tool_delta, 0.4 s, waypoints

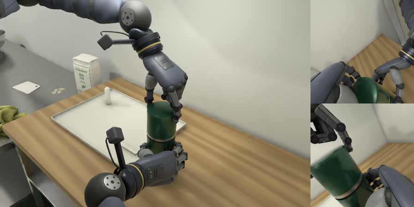R 21 430 479, 0 39 92, 100 -5 2, 65, tips 21 9 125, 23 89 125, 5 88 125, -12 84 121, -28 84 109. L 25 321 485, 0 100 1, -74 -1 68, 46, tips 15 -3 125, 14 -84 125, 6 -45 63, -10 -43 56, -22 -42 51. Base. Camera 533, 1 52 85, 100 -2 0

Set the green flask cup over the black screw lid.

R494500503501499501485t499552483i498469496m500482497r500493500l500500500 L503501502500501591485t501476499i502522497m500501501r500500500l501500500 B500500500
